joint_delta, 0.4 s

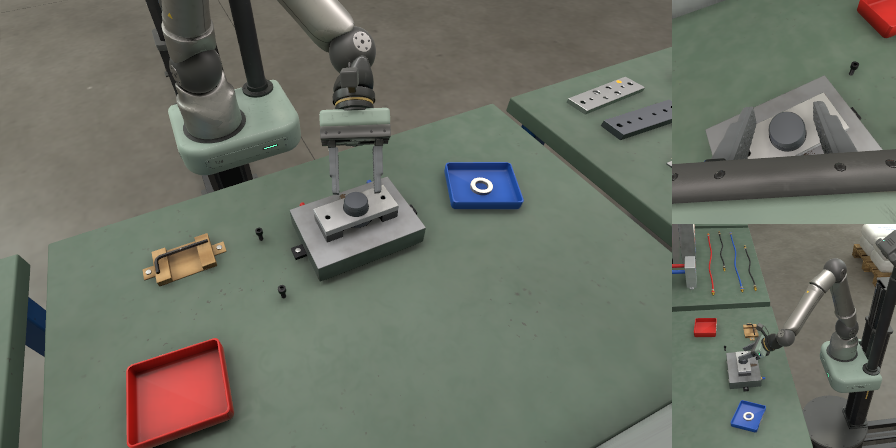R joints -17 16 18 115 -81 48 -65, 573 167 977, 75 -31 -58, -39 -92 0, 56. Torso joints 406. Camera 990 -27 1443, -59 22 -77, 39 92 -4

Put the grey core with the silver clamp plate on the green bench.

R498509497507483497522500
